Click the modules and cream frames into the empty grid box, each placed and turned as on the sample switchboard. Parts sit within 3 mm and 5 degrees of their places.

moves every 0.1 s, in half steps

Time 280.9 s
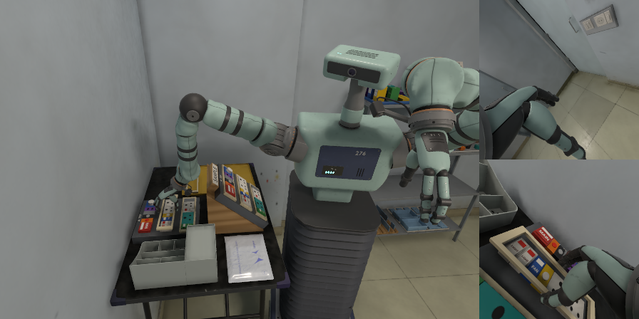C528 R431678480500600500401500490054t513507605i518573605m503573605e468566467 L577569350500600500513500599080t513510603i518411604m503410605e649544398

R500496503
hold
hold
hold
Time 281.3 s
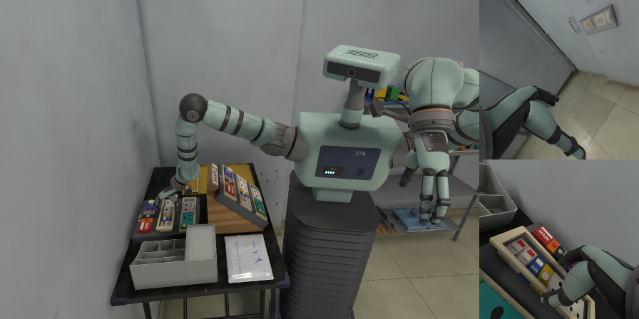C528 R431678480500600500401500490054t513507605i518573605m503573605e468566467 L577569350500600500513500599080t513510603i518411604m503410605e649544398

R503500502500498500500
R503506502
R503508502
R502508501
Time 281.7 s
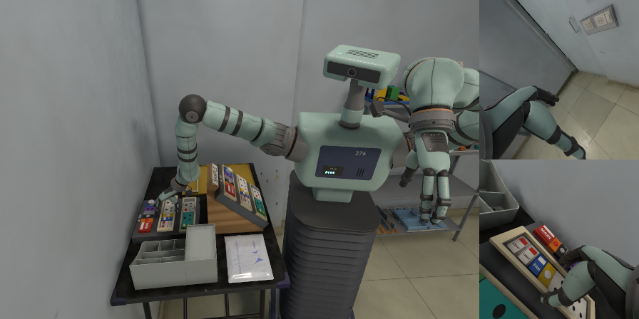C528 R431680480501600500401501489054t513507605i518573605m503573605e467567468 L577569350500600500513500599080t513510603i518411604m503410605e649544398

R502508501
R503508502
R503506502
R502504501
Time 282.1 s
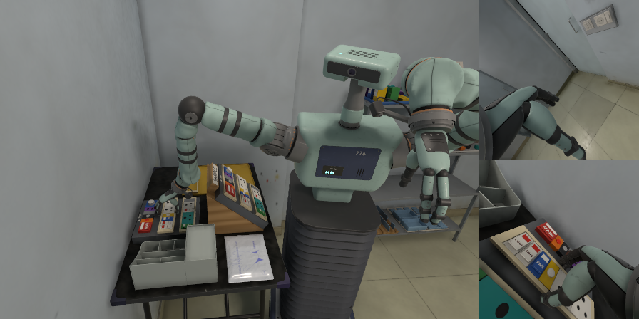C528 R431683480500600500401500489054t513507605i518573605m503573605e466569470 L577569350500600500513500599080t513510603i518411604m503410605e649544398

hold
hold
hold
R502498501t502518498i500489499m500494499
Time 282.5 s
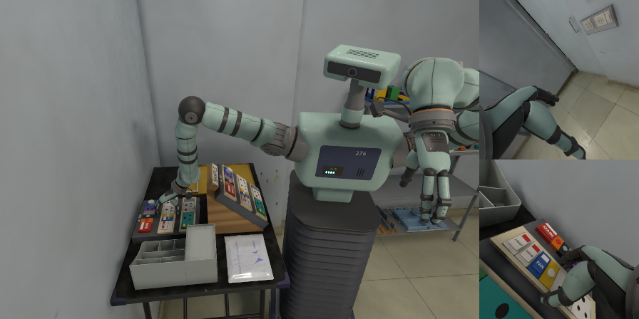C528 R431683480500600500401500489053t513507605i518573605m503573605e466569470 L577569350500600500513500599080t513510603i518411604m503410605e649544398

R502496501500500500500t500506500i500496500m500498500
Rt500499500i500501500m500501500
R502494501i500501500m500501500
Rt500499500i500502500m500502500
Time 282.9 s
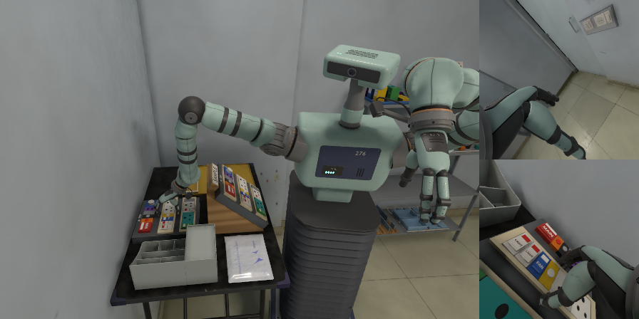C528 R431682480500600500401500489057t513504605i518574605m503574605e466569470 L577569350500600500513500599080t513510603i518411604m503410605e649544398

R503492502t500498500i500503500m500503500
R503488502t500494500i500506500m500506500
R502484501t500495500i500504500m500504500
R500482503t500497500
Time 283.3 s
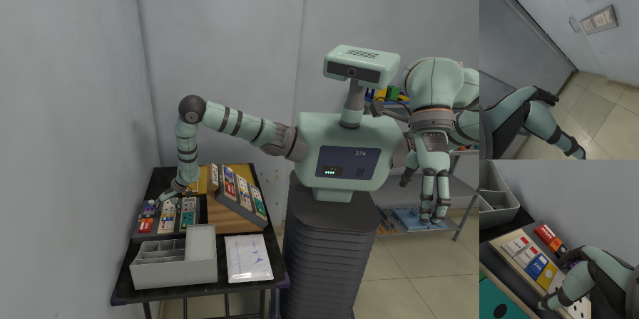C528 R431680480500600500401500489067t513499605i518579605m503579605e467568469 L577569350500600500513500599080t513510603i518411604m503410605e649544398

R503482502
hold
R502494501
hold
hold
